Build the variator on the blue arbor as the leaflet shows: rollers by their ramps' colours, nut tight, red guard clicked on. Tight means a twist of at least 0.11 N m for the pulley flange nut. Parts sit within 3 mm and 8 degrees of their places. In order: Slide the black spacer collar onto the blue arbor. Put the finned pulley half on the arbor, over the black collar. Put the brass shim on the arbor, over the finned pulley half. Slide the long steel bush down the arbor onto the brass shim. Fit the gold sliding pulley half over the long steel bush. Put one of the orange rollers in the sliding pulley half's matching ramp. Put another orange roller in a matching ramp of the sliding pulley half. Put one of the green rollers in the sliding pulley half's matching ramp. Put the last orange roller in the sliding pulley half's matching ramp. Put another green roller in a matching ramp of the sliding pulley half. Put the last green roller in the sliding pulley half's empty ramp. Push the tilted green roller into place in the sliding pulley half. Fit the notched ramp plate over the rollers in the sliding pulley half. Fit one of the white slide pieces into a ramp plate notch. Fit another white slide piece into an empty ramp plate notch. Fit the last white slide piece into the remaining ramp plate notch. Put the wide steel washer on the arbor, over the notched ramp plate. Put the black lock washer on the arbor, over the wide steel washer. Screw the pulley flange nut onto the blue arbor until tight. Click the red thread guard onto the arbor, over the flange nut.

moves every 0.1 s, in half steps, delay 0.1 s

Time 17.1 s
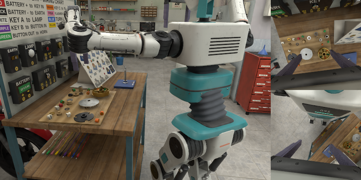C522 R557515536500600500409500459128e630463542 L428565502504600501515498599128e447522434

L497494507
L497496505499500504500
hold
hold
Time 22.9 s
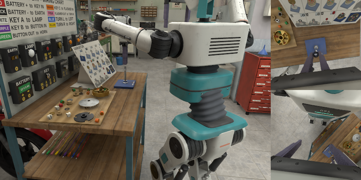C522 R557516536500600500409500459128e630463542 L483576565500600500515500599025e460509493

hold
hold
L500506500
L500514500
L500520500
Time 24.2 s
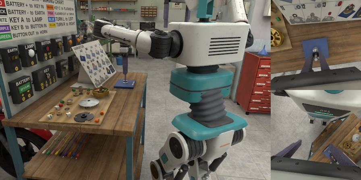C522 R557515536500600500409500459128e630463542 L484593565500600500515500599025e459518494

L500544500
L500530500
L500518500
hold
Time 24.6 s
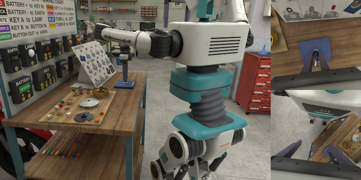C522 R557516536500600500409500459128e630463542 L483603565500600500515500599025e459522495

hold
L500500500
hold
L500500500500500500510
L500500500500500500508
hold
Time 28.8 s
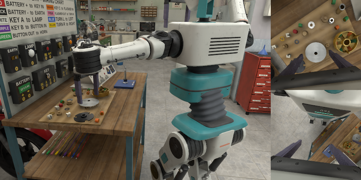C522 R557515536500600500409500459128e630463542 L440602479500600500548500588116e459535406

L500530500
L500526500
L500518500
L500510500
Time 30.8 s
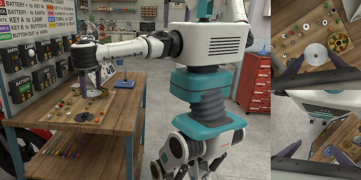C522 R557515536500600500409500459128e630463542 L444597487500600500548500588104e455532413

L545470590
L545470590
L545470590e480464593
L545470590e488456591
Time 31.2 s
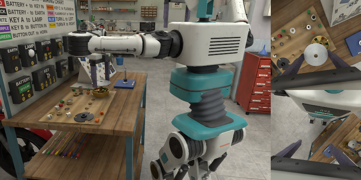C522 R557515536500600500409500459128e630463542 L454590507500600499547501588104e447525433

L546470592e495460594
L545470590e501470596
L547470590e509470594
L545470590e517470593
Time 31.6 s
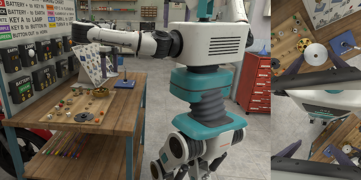C522 R557515536500600500409500459128e630463542 L464584527500600499547501588104e446517455

L545470590e522474589
L545470590e528478586
L542472585e533480581
L537480574e534482570
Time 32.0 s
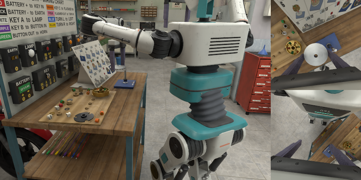C522 R557515536500600500409500459128e630463542 L474577547500600499547501588104e451511476

L530486561
L527496553
L523508548
L513518530
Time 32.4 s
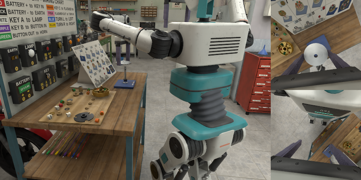C522 R557515536500600500409500459128e630463542 L482574561500600499547501588104e459508490

L505522511
L500516502
hold
hold
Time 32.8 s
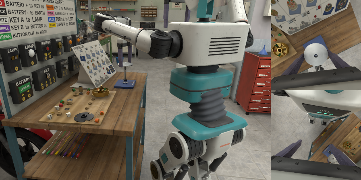C522 R557515536500600500409500459128e630463542 L484578565500600500548500588104e460510494

hold
L500504498
L500510498
L500516498500502500500
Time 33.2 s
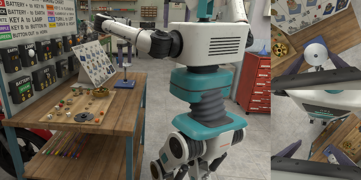C522 R557515536500600500409500459128e630463542 L483579565500600500548500588104e460511494

L500520500
L500528500
L500536500
L500538500
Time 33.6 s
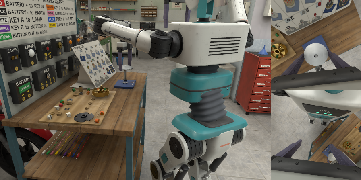C522 R557515536500600500409500459128e630463542 L483585565500600500548500588104e460513494

L500538500
L500544500e498516502
L500552500e498516500
L502550500e498518500
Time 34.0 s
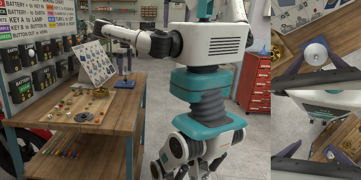C522 R557515536500600500409500459128e630463542 L483594565500600500548500588104e459517494

L500540500e498518500
L500526500e500510502
L500514500
L500504500
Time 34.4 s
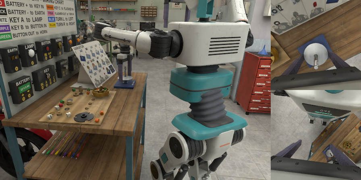C522 R557516536500600500409500459128e630463542 L483603565500600500548500588104e459520495

hold
hold
L500500500500500500510
L500500500500500500508
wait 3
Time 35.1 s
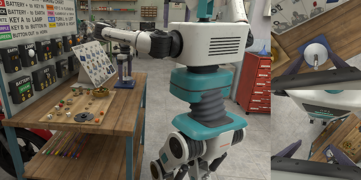C522 R557515536500600500409500459128e630463542 L483603565500600500548500588111e459520495

hold
L500494500
L500482500
L500462500
L500444500
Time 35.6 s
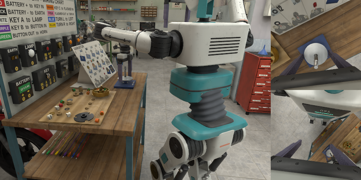C522 R557516536500600500409500459128e630463542 L483600565500600500548500588112e459519495

L502432500
L500430500
L494430493e499468486
L485428481e495464477
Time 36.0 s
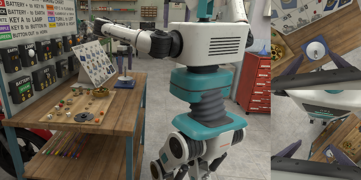C522 R557515536500600500409500459128e630463542 L484587565500600500548500588112e459514494

L470444460500500500460
L450476433500500500460
L438502418500500500460
L435514414
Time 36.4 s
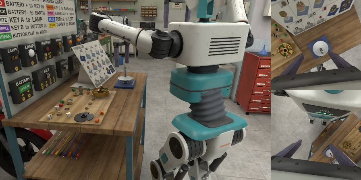C522 R557516536500600500409500459128e630463542 L477576556500600501548500588112e455510484

L437520414498500500460e469516411
L437522414498500500463e478514411
L435522414
L435520414
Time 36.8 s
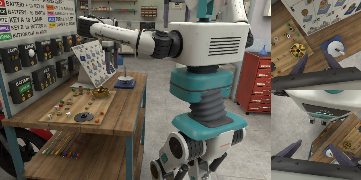C522 R557516536500600500409500459128e630463542 L463580537500600501548499587072e447514463

L436520416
L438522416
L437522414
L437522414
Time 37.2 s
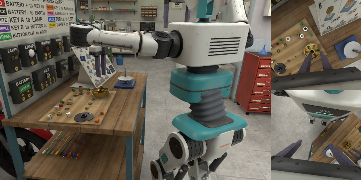C522 R557515536500600500409500459128e630464542 L448584519500600501548499587037e446521443

L435520414
L436520416
L436522416
L436522416
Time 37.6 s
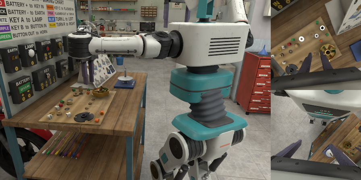C522 R557515536500600500409500459128e630464542 L434589500500600501548499587037e449528426

L435520414
L437520414
L438522416e523520464
L438522416e518520471
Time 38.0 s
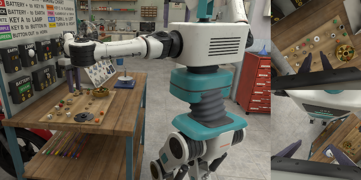C522 R557515536500600500409500459128e630464542 L420594481500600501548499587037e454532414

L441520421
L447520430
L454518441
L459522446
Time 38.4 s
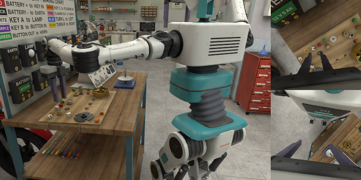C522 R557516536500600500409500459128e630463542 L407598464501600501549499587037e458535408

L468526460
L483528479
L494522493
L500510500
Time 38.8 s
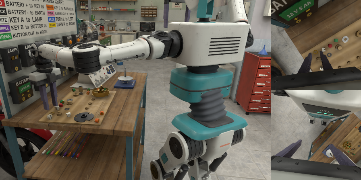C522 R557515536500600500409500459128e630463542 L400604455500600501549499587037e458535407

hold
L500500500
hold
L500504500
L500508500
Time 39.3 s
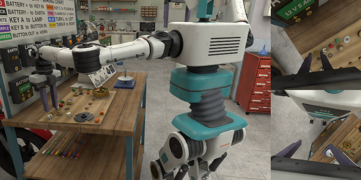C522 R557515536500600500409500459128e630463542 L400605455500600500548500587037e458535407

L500516502
L500524502
L500524500
L500518498
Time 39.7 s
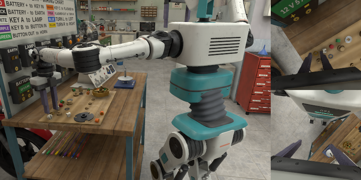C522 R557515536500600500409500459128e630463542 L400608456500600500548500587037e458535407

L500510500500498500500
hold
L500502500500500500500
L500502500500500500482
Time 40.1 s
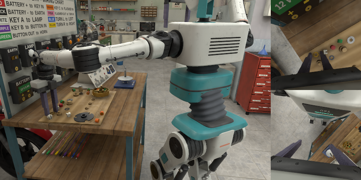C522 R557515536500600500409500459128e630463542 L400611455500600500548500588037e458535408

hold
hold
hold
L500500500
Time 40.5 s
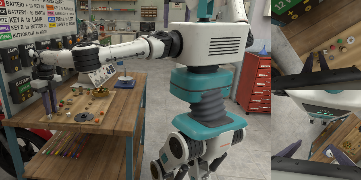C522 R557516536500600500409500459128e630463542 L400611455500600500548500588023e458535408

L500488500e503508497
L503474503
L517458519
L532448540
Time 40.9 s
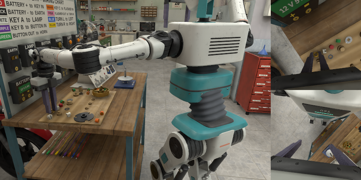C522 R557515536500600500409500459128e630463542 L401607456500600500548500588023e458536407

L547452563
L557464579
L562474584
L562478584
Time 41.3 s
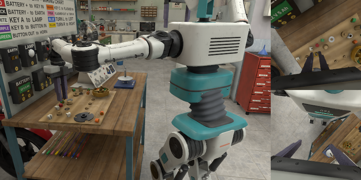C522 R557515536500600500409500459128e630463542 L412598471499600500548501588023e457534409

L562478584
L565478586
L565478586
L562478584
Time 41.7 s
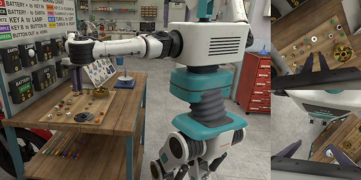C522 R557515536500600500409500459128e630463542 L426593489499600500548501588023e452531417

L562478584
L565478586
L563478586e484468573
L562478584e487464577
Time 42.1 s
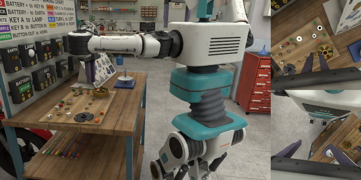C522 R557516536500600500409500459128e630463542 L440588508500600500548500588023e447526431

L562476584e492464582
L564480584
L563478586
L563478586
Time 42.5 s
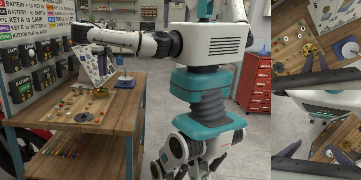C522 R557515536500600500409500459128e630463542 L456582529500600500547501588023e446517455

L562478584
L562478584e522472589
L562478584e528474588
L560478581e533478583
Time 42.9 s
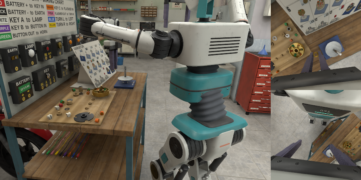C522 R557515536500600500409500459128e630463542 L468578545500600499548501588023e449512470

L553484570
L542488558
L538494551
L535500545
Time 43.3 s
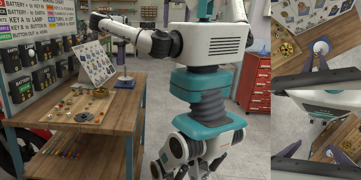C522 R557515536500600500409500459128e630463542 L479575560500600500548501588023e456509487

L524512532
L509522514
L501516504
hold
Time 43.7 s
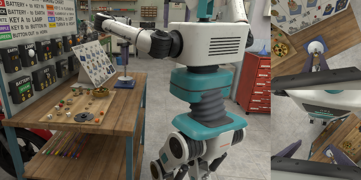C522 R557515536500600500409500459128e630463542 L484578565500600500548500588023e460510494

hold
hold
L500506498
L498514498
L498520500
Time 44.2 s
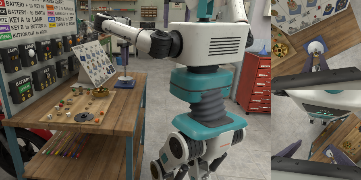C522 R557515536500600500409500459128e630463542 L483578565500600500548500588023e460510494

L500522500500502500500
L500530500e498508500
L500538500e498510502
L500544500e498514502
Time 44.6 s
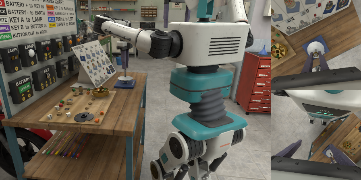C522 R557515536500600500409500459128e630463542 L483584565500600500548500588023e460512494

L500546500
L500544500
L500542500
L500532500
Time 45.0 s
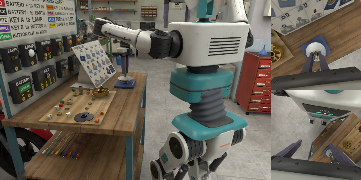C522 R557515536500600500409500459128e630463542 L483593565500600500548500588023e459516494

L500518500
L500506500
L500502500
hold
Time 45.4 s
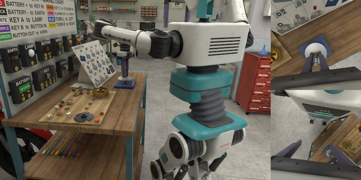C522 R557515536500600500409500459128e630463542 L483598565500600500548500588023e459518495

hold
L500502500500500500510
L500502500500500500508
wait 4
L500494500
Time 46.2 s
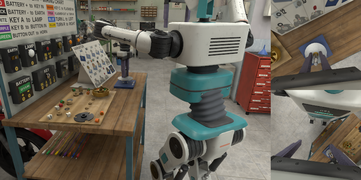C522 R557515536500600500409500459128e630463542 L483598565500600500548500588031e459518495

L500482500
L500460500
L500442500
L498430498e503468495
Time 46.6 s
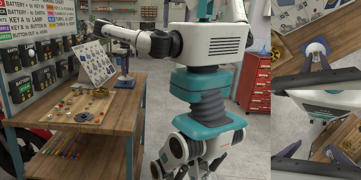C522 R557515536500600500409500459128e630463542 L483592565500600500548500588031e459517494

L496424499e505462493
L476438485500502500505
L441462466500504500500
L413490452498508500500
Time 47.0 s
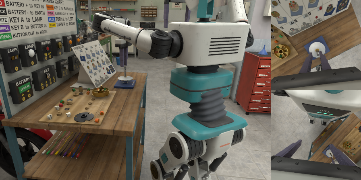C522 R557516536500600500409500459128e630463542 L479578563500600501549500587031e459510492

L406514448498514500500
L408528447500518500500e469516437
L408530449500522500500
L408530449500522500500
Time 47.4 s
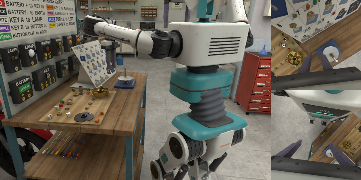C522 R557516536500600500409500459128e630463542 L459581552500600501559500581036e452513478

L408532447498522500500
L406530448498524500500
L406530450500522502500e489514460
L411530453500520502500
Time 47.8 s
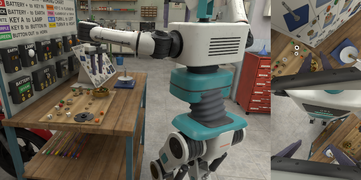C522 R557515536500600500409500459128e630463542 L438588540501600500572500569036e447518467

L417528453500518502500
L427530459500514500500
L437530465500508500500
L455532475498504502500
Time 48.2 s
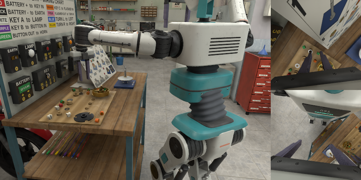C522 R557515536500600500409500459128e630463542 L421594531501600500580499560036e446521460

L476530487
L493522495
hold
L500502500
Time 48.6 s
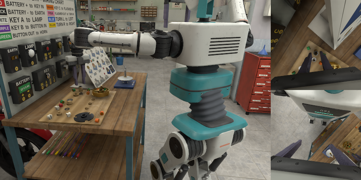C522 R557515536500600500409500459128e630463542 L416600528500600500581500559036e445524459

L500500502
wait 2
L500506500
L500514500
L500524500
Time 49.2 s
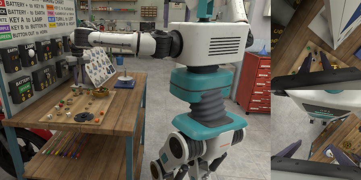C522 R557515536500600500409500459128e630463542 L416600528500600500581500559036e445524459

L500530500
L500526500e501502504
L500518500
L500508500
